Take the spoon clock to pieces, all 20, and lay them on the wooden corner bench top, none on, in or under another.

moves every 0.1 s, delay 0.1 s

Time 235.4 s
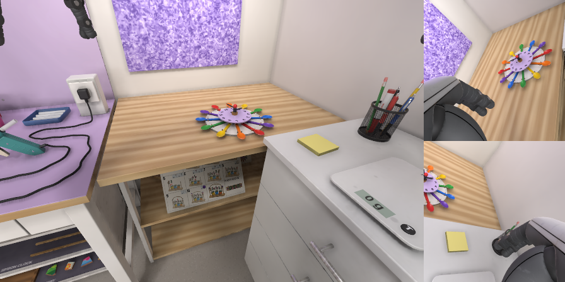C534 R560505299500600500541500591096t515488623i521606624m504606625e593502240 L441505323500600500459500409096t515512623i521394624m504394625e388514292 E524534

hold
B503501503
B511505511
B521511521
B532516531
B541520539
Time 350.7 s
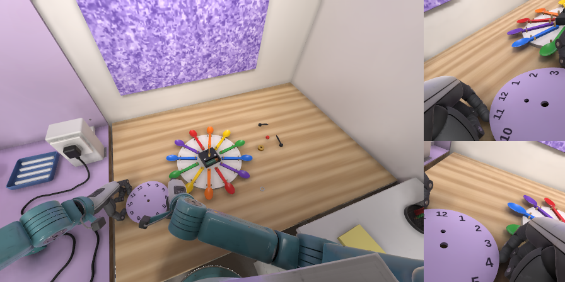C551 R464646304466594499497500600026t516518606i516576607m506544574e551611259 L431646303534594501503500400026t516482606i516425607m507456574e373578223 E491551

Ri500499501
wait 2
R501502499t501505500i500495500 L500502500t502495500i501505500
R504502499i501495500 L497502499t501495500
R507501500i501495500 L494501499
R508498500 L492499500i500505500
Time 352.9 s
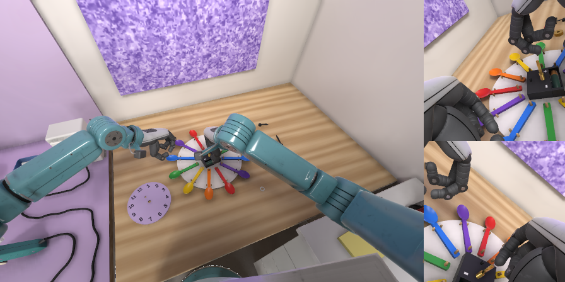C551 R499625338497600496470503595017t517525606i517569608m506544574e570597284 L464629341523597488449502414000t518463606i519445607m507456574e397581268 E491551

R504526508501499499500 L536508540504516502500t499503502i499495503m500500501
R497527501 L526516529503511501500m500500502
R497525500 L516524518502507501500
R498516500500500500500 L506528508
L502524502i500499500
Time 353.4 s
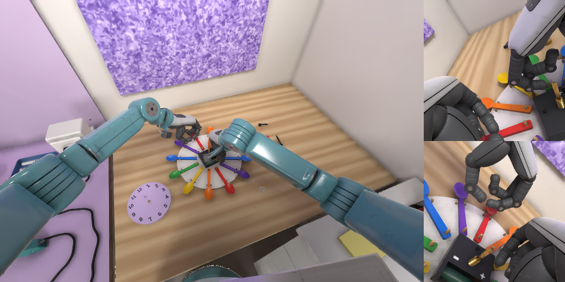C551 R502637344501600497467503594017t517525606i517569608m506544574e571598283 L480635359518598487429504430000t518463606i519444608m506456574e426577285 E491551

L499519500
L499514500
L499512501
L500512501
L499516500t500500501
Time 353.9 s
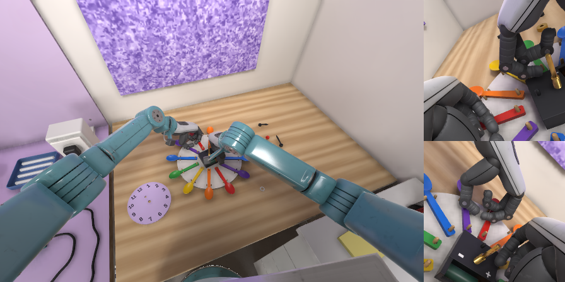C551 R502639344501600497467503594017t517525606i517569608m506544574e571598283 L481644360518598488429504430000t518463605i519444607m506456575e433578286 E491551

L499520498i499498502
L498521497
Lt499501503i499496504
Li498494505
R499501502 Lt498501503i498493505
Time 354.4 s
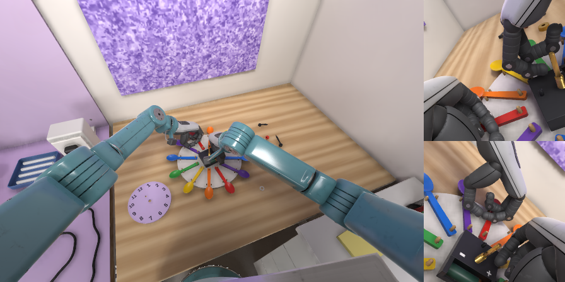C551 R502639344501600497467503594017t517525606i517569608m506544574e571598284 L482645362518598489429505430000t519462605i520448605m506456574e439575288 E491551

Lt498502503i498492506
Lt497502503i497491506
Li497490507
R500502504 Lt497502503i497489507
R500502505 Lt497502504i497488508
R500502505 Lt496502504i497487508
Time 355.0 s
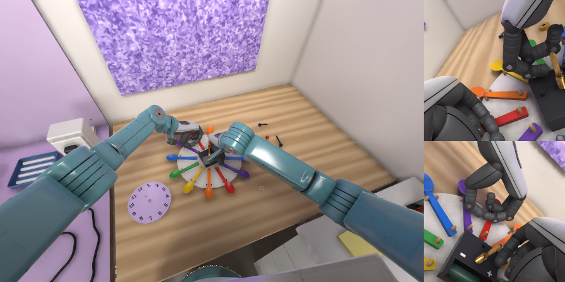C551 R502639344501600497467503594017t517525606i517569608m506544574e571599284 L482645362518598489429505430000t519462606i519447605m506456574e439575288 E491551

Lt496503503
Li496486509
Lt495504503i496485509
Ri503494502 Lt495504502
Ri505484496 Li496484509
Ri503482489 Li496483509
Ri500483487 Li496482510
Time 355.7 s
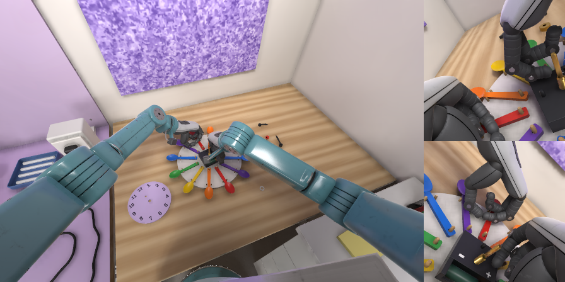C551 R502639345501600497467503594013t517525606i521562608m506544574e571598284 L482644362518598489429505430000t518462607i519447606m506456575e439575288 E491551

Ri499486485 Lt495505502
Ri499488484 Li495481510
Ri499490483 Lt494505502i495480510
Ri499493483 Li495479511
Ri500498487 Li495478511
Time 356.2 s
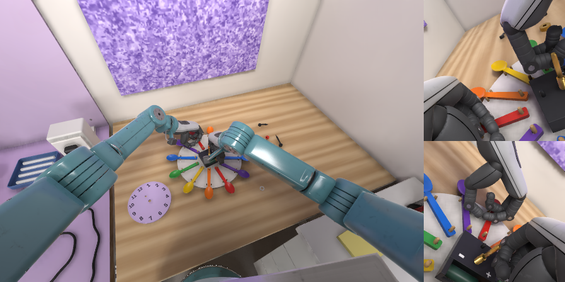C551 R502639345501600497467503594002t517524606i520538583m506544574e571598284 L482644362518598489429505430000t518462607i519447606m506456575e439575288 E491551

Ri500502491 Lt495505502
Ri500504493 Li495477511
Ri500505494 Lt496505502i495477510
Li495476510
Lt497506502
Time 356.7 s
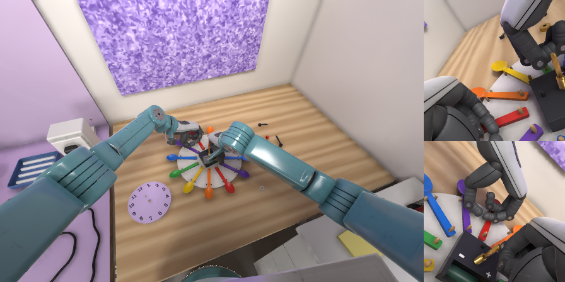C551 R502639345501600497467503594002t517524606i520540566m506544574e571598284 L482644362518598489429506430000t516462606i519446606m506456575e439575288 E491551

Li494475510
Lt498506503
R500503503 Li494475510
Li494474510
Lt498506503
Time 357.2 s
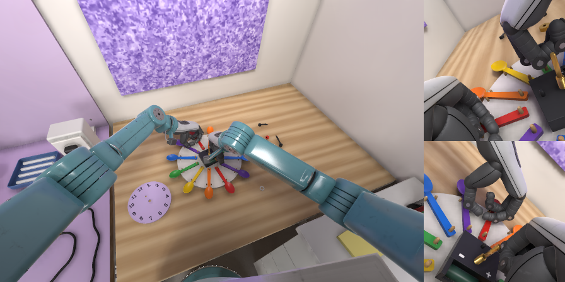C551 R502639345501600497467503594003t517524606i520541564m506544574e571598284 L482644362518598489429506430000t516462606i519446606m506456575e439575288 E491551

Lt499506504
Li494473510
hold
Lt500507503
Li494472510
hold
R500505503 Lt500507504
R500511503 L497521494
R500515503 L497520494t501508504
R500514502 Li494472509e501503498
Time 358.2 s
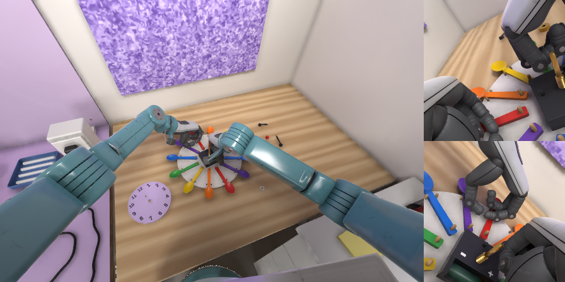C551 R502641345501600497467503594003t517524606i520541564m506544574e571599284 L481644362518598490428506430000t517462606i519445607m506456575e438575288 E491551

R500510502 L498520495i494472509
hold
R500506504
R498505506
R498504507
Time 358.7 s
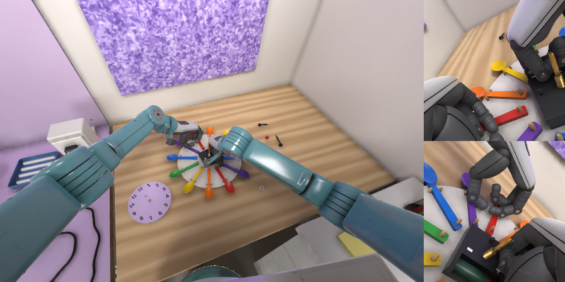C551 R502644345501600497467503594003t517524605i520541564m506544574e570599283 L481644362518598489428506431000t518462606i519443607m506456575e438575289 E491551

hold
Lt501508504
Li495474509
hold
R499505505
R498505507 Lt500509505i494475509
R497504510
R495504512
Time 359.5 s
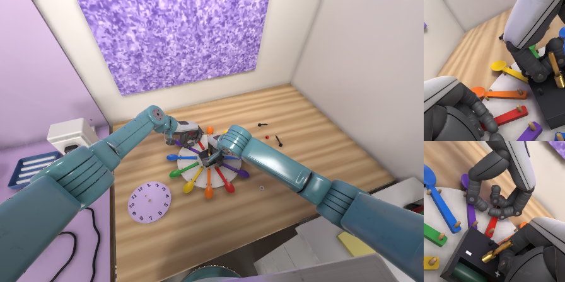C551 R501643346501600497466504594005t516522607i520541564m506544574e569599284 L481644362518598490428506431000t518463606i519443607m506456575e438575289 E491551

R494503514
R495502513
R496501511 Lt500508504i495477509
R497500510
R497499510
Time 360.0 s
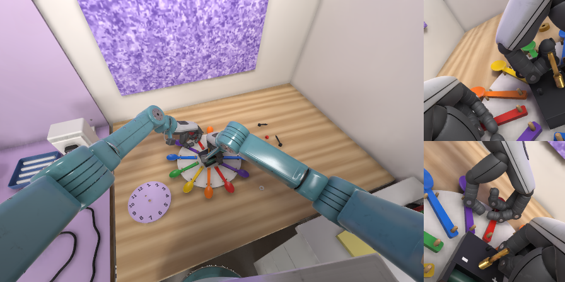C551 R500643348501600496466505594010t514518610i520541564m506544574e567598286 L481644362518598490429506430000t518463606i518443607m506456575e438575289 E491551

R497497510 Lt500507503
R497496510 Li495478509
R496495509
R496495509 Lt500506503
Lt500506502i495478509
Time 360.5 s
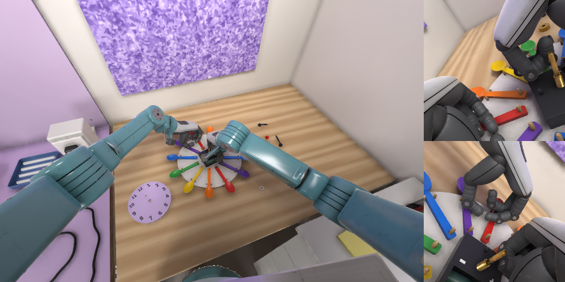C551 R500641348502600496466504594010t515518611i520541564m506544574e568598286 L481644362518598490428506430000t518464606i519443607m506456575e437575289 E491551

Lt499505502
Li495479509
Lt499503501
hold
hold
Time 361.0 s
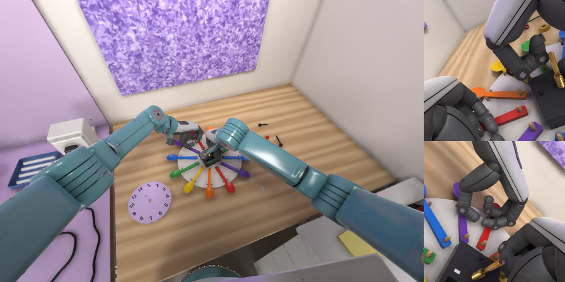C551 R500640349501600497467503594003t517524607i520541564m506544574e567598286 L481644362519598490428506430000t518464605i519444607m506456575e438575289 E491551

R501502502 Lt499502500
Lt499501500
hold
Lt499500500
Lt499499500i495479510
hold
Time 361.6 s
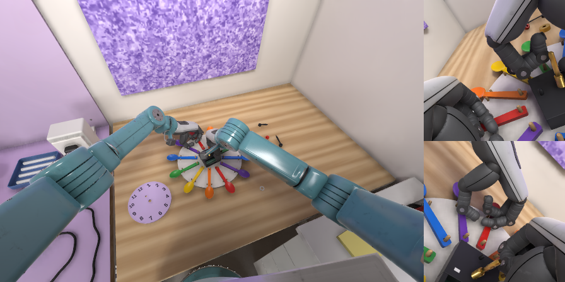C551 R500640349501600497467503594003t517524606i520541564m506544574e567598286 L481645362519598490429507430000t518464604i519444606m506456575e437575288 E491551

Lt499498500
R503503499e506499500 Lt499499501
R508503492
R508505490500499500500 Lt500499501i495479510
R505509495
R501512501
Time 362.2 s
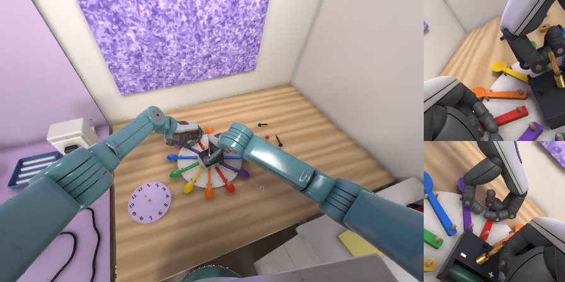C551 R502641345501600498466502594003t517524606i520541564m506544574e571598284 L481645362519598490429507430000t517463605i519444606m506456574e437575288 E491551

R500512503
R500510502
R500507502499500500500 Lt499499501i495480510
R500506504
R498505506
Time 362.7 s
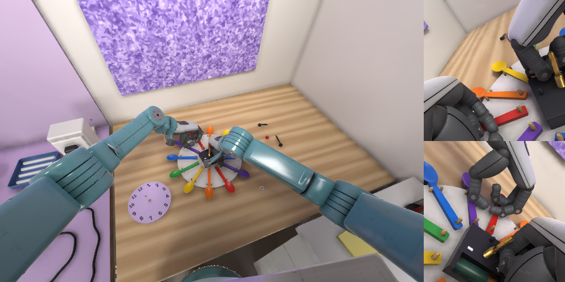C551 R502644345501600497466503594003t517524605i520541564m506544574e571599283 L481645362519598490429507430000t517462605i519444607m506456574e437575289 E491551

R498504507 Lt500500501
hold
R499505505
hold
Lt500501501
R499505505 Li495481510
R498505507
R496504509
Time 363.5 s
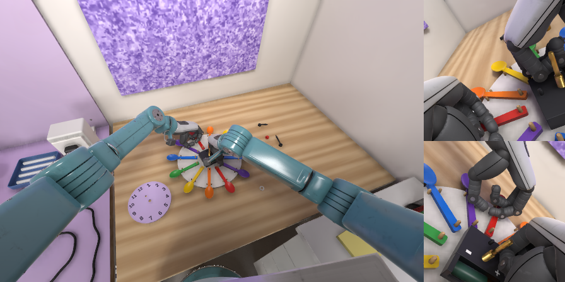C551 R502643346501600497466503594005t517523606i520541564m506544574e570599284 L481645362519598490429507430000t517462606i519444607m506456574e437575289 E491551

R495504512
R494503514 Lt500502502
R495502513
R496501511
R497500510
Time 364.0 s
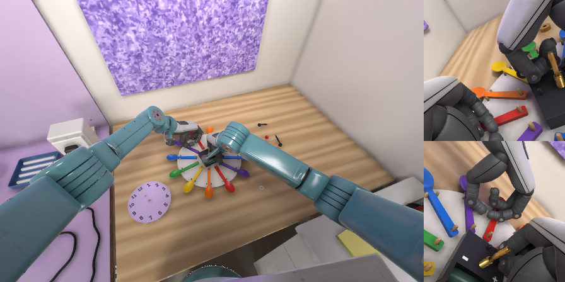C551 R500643348501600496465505594010t515518609i520541564m506544574e568598286 L481644363519598490429507430000t517462606i519444607m506456574e437575289 E491551

R497498510 Li496482509
R497497509 Lt501503501
R496496509
R496494509
R496493508
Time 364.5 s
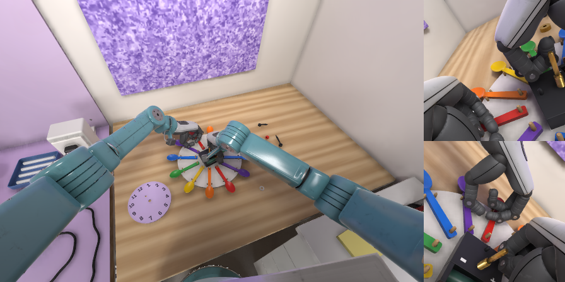C551 R501642348502600496466504594010t515518611i520541564m506544574e568598286 L481644362519598490429507430000t518462606i519444607m506456574e437575289 E491551

Li496482510
hold
hold
hold
hold
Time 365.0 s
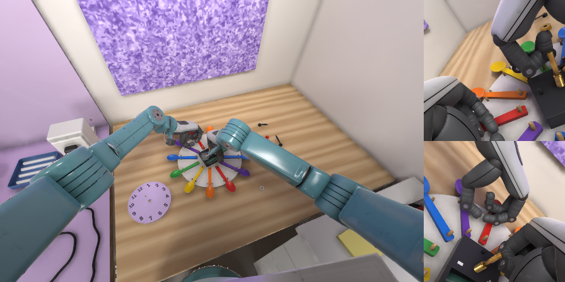C551 R501640348502600496466504594009t515518610i520541564m506544574e568597286 L481644362519598490429507430000t518463606i519444607m506456574e437575289 E491551

Lt499502502
hold
Li496483510
hold
hold
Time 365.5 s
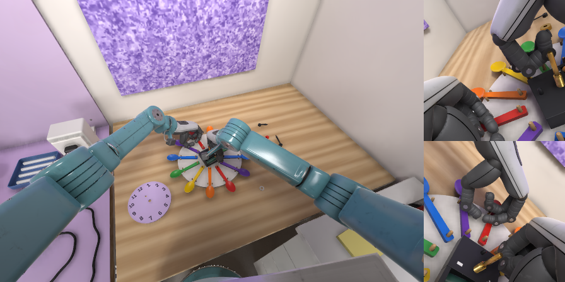C551 R501640348502600496466504594009t515519610i520541564m506544574e568597286 L481644363519598490429507430000t518463606i519444607m506456574e437575289 E491551

Lt499502501
Li496483509
hold
hold
hold
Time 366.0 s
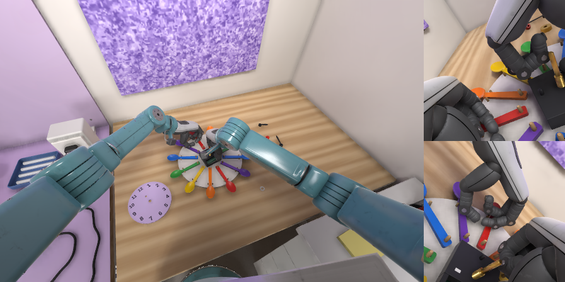C551 R500640349501600497466503594004t517524607i520541564m506544574e568597286 L482644362519598490429507430000t518463607i519444607m506456574e438575288 E491551

R505502496
R509503490500499500500
R508508492
R503511499
R500513502 Lt499501500
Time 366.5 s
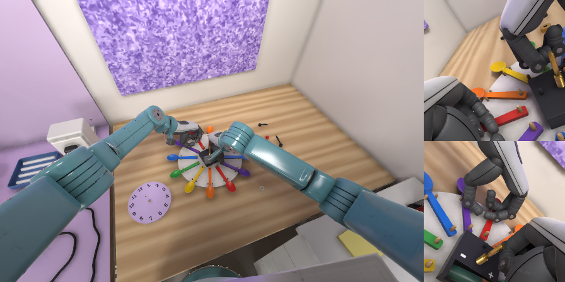C551 R502641346501600498465503594003t517524606i520541564m506544574e571598284 L481644362519598490429507430000t518463607i519444607m506456574e437575288 E491551

R500511502 Lt498501500i496482509
R500508502
hold
R499505505
R498505507
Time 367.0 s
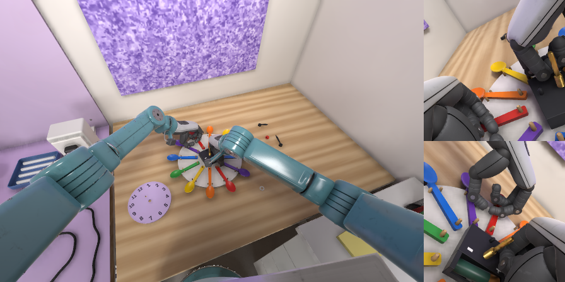C551 R502644346501600497465503594003t517524605i520541564m506544574e571599283 L481644362519598490429507430000t517463606i519444607m506456574e437575289 E491551

hold
R499505505
hold
Lt500501501
hold
R498505506
R497505508
R496504511
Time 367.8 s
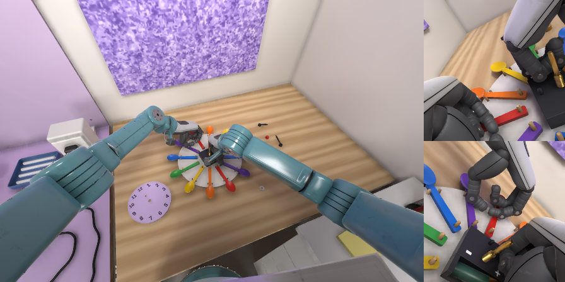C551 R502643347501600497465503594005t516523606i520541564m506544574e570599284 L481644363519598490429507430000t517463606i519444607m506456574e437575289 E491551

R495503513500500500500
R495502513
R495501512 Li496483509
R496499511
R496498510
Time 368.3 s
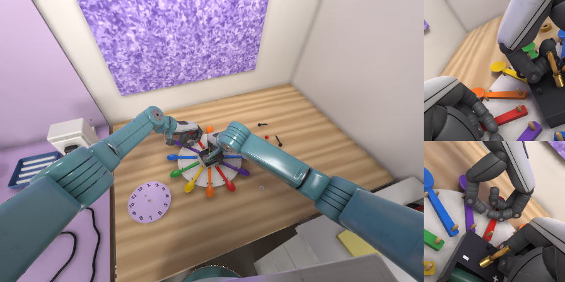C551 R501643348501600496465504593009t516519608i520541564m506544574e568598286 L481644363519598491429507430000t517462606i519443607m506456575e437575289 E491551

R496496510
R496495510
R496494510 Lt501501500
R496494510 Li496484509
R496494509
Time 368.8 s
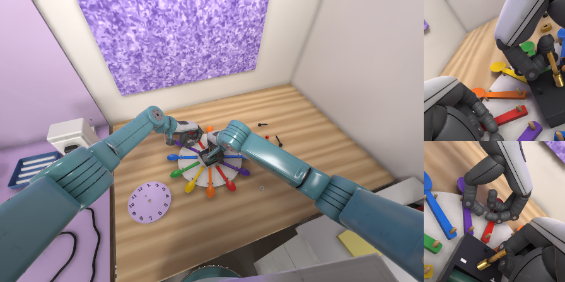C551 R501641348502600497465504593010t515518610i520541564m506544574e568598286 L481644363519598491429507430000t518462606i519443607m506456575e437575289 E491551

Lt500501501
hold
hold
R503497497504493503500t502509495i501504532m500500499
R509496487509486505500t502513493i498515545m500500497e535501486 Li496485509
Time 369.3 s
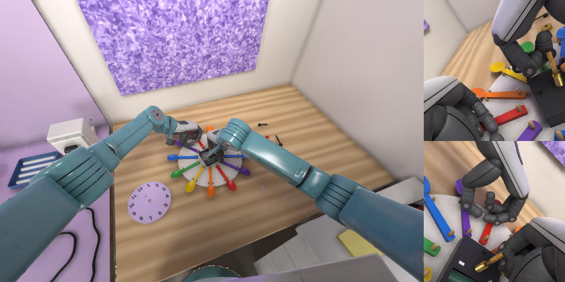C551 R501640349502600497464504593010t515518611i520541564m506544574e568597286 L481644363519598491429507430000t518463606i519443607m506456575e437575289 E491551

R510498487512489506500t502514493i498515537e535504481
R506500493513496507500t501504500i498516511m500500501e523507479
R501501499514500508500t500502502i498510502e514509477
R500503501514500508500
R501507501511500507500t500501501 Lt499501500
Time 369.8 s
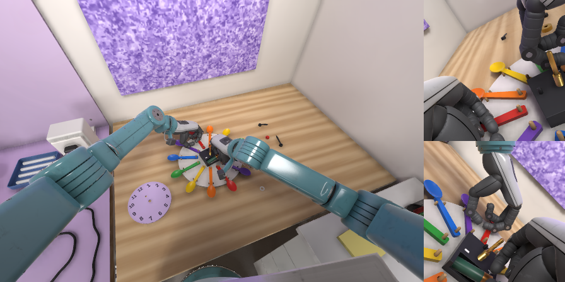C551 R503638344490598518453479586004t518532606i519558606m506544573e582600276 L481644362519598490429507430000t518463606i519444607m506456574e438575288 E491551

R501510502507500505500
R500512502504500502500
R500512502 Lt499500501
R499508504
R498506505
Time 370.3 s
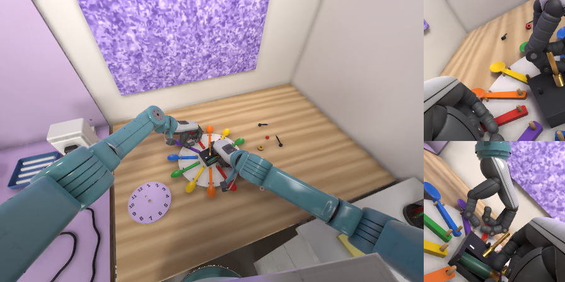C551 R503641344483594531455465582005t518533607i518561607m506544574e583603269 L481644363519598490429507430000t518463606i519444607m506456574e438575288 E491551

R499506505
hold
R500505503 Lt499500500
Ri500502503
Ri499502503
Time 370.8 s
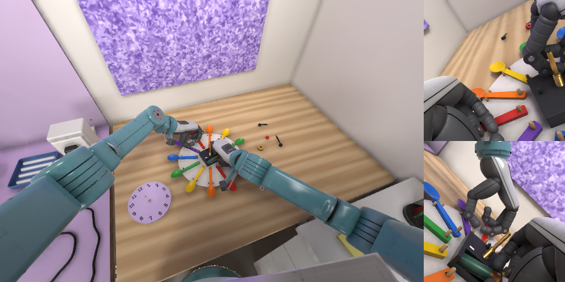C551 R503642345483594531455465582004t518532607i518560606m506544574e582603270 L481644363519598490429507430000t518463606i519444607m506456574e438575289 E491551

Ri499502504
Ri499503504
Ri500497502
Rt500505498i500498500m500500499
Rt501509496i501494497m500500497
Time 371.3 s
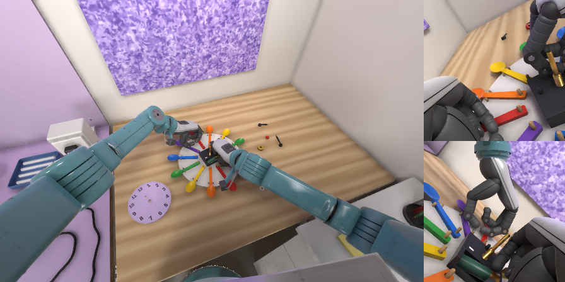C551 R502641345483593531455464582004t518532607i518559607m506544574e582603270 L481644363519598491429507430000t517462606i519444607m506456574e438575289 E491551

Rt501513494i502492495
Rt501512494m500500497
Ri501491496m500500497
Rm500500497
Rm500500497
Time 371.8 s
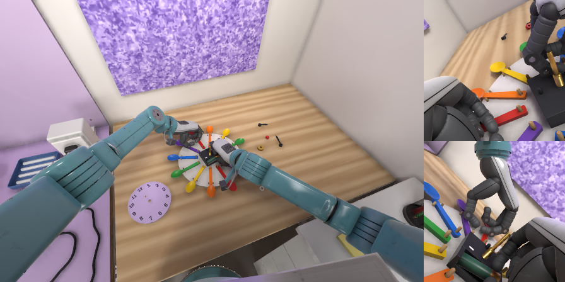C551 R503642345483594531455465582002t518534606i519559606m506544570e582603270 L481644363519598491429507430000t517462606i519444607m506456574e438575288 E491551

hold
R501504502m500500497
R501502502
R501500502m500500497
R501497502
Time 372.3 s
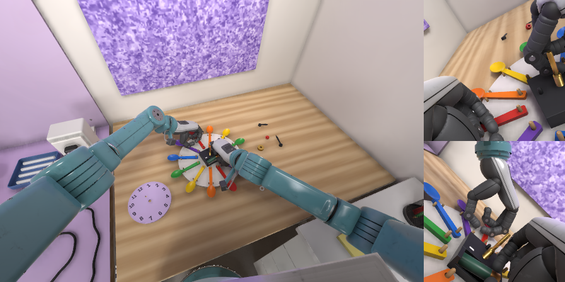C551 R503641345483594531455465582002t518534606i518559607m506544565e582603270 L481644363519598490429507430000t517462606i519444607m506456574e438575288 E491551

R501493503
R500491503m500501499
R500492503
R500495502
Li496485509
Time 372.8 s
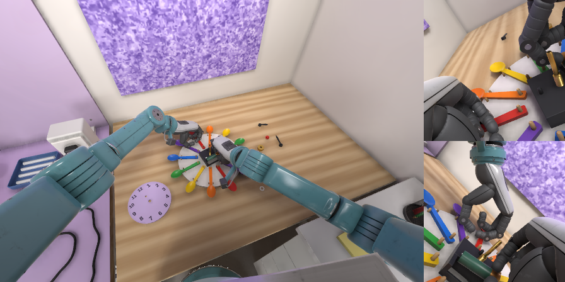C551 R503637345484594531455465582002t518535606i518559607m506545563e583602271 L481644363519598490429507430000t517463606i519444607m506456574e438575288 E491551

hold
hold
R500495503
R500489503 Lt500501501
R500484502
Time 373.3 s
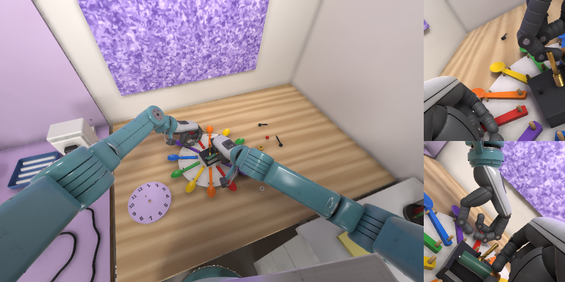C551 R503636345484594531455465582002t518535606i518559607m506545563e583602271 L481644363519598490429507430000t517463606i519444607m506456574e438575288 E491551

R502483503499500500500 L498519492
R513484509 L498516493
R527489515498499499500 L498512493
R542496521497499498500e533476510 L499506493
R552501525496499498500 L499501494i497486508
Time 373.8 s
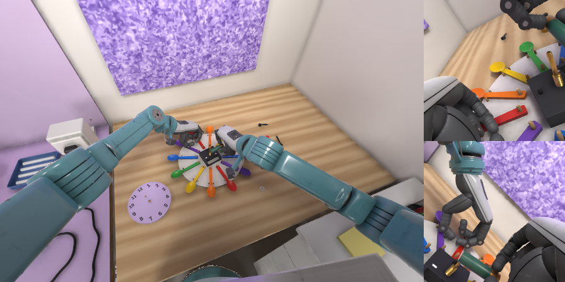C551 R508627347484594529454467583002t518535606i518559607m506545563e589598274 L481644362519598490429507430000t517463606i518443608m506456575e435576287 E491551

R557504527496499498500 L501496495i497489506
R558504527496499498500 L502491497t500499500i498492504
R558505527496499498500 L502488499i499497501
R558504527496499498500t500510495i502490494 L500488500i501505497
R557504526496500498500 L499494499i502510493
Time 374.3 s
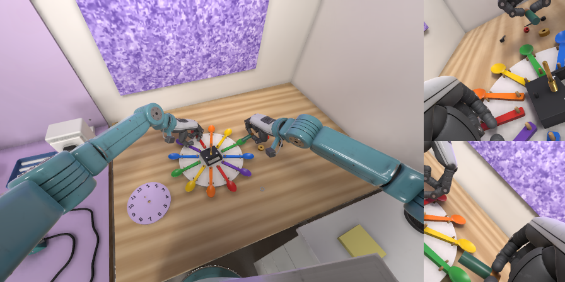C551 R537628359487597522452474584002t518535606i518559607m506545563e606582276 L481640359517598488429504430004t517463607i516431616m506456575e428576286 E491551

R557505526496500498500 Li502510493
R557505526496499498500
R558505527496499498500
R556508526497499498500
R551511523497499498500 Li500501500
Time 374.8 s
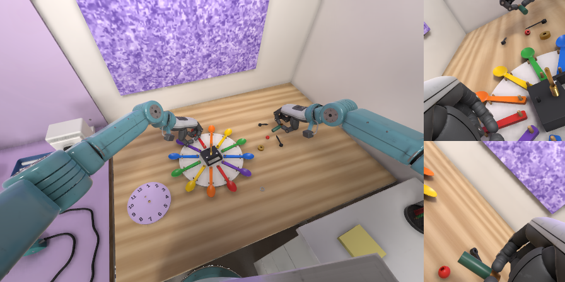C551 R568630373491598515450482585002t518535606i518559607m506545563e610571281 L481638359517598488429504430000t517462607i518442608m506456574e427575286 E491551

R538519517
R524526511499500499500
R511528505
R504524501
R501517500500500499500
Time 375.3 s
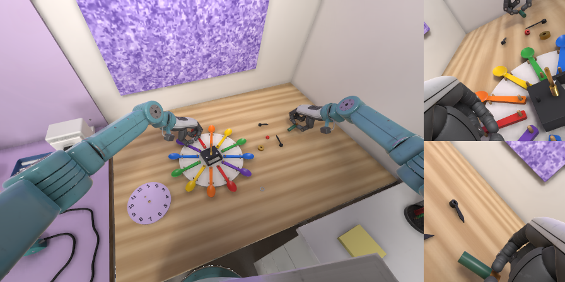C551 R586640381492599512449485585002t518535606i518559607m506545563e600575288 L481638359517598488429504430000t517462607i518443608m506456574e427575286 E491551

R500511500
R500505500500500499500
hold
R500501500
hold
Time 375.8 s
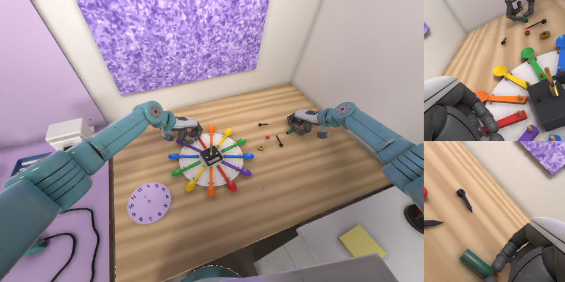C551 R586645381493599512449486585002t518535606i518559607m506545563e597577289 L481638359517598488429504430000t517462607i518443608m506456574e427576286 E491551

hold
hold
hold
R499499498
hold
R500500498
